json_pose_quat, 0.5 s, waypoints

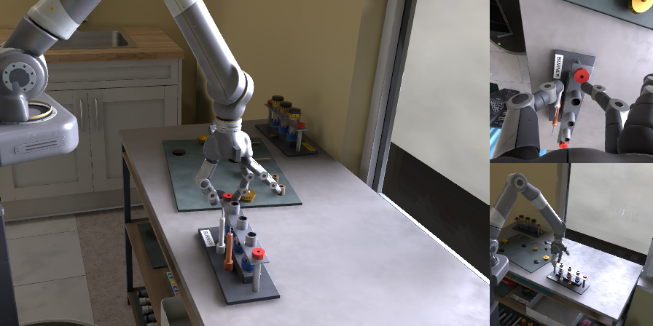R 420 -328 128, 1 0 -100, 97 -23 1, 32, tips 0 -28 176, 30 125 157, 0 28 178, -30 125 157. Base. Camera -283 -1272 759, 57 71 -42, 80 -60 6
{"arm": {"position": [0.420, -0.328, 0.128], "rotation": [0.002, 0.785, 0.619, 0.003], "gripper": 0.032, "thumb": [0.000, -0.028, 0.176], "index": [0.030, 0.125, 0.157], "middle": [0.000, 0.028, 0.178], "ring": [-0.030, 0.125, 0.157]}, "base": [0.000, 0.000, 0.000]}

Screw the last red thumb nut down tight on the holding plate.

{"arm": {"position": [0.435, -0.335, 0.128], "rotation": [0.000, 0.785, 0.619, 0.001], "gripper": 0.030, "middle": [0.000, 0.026, 0.178]}}
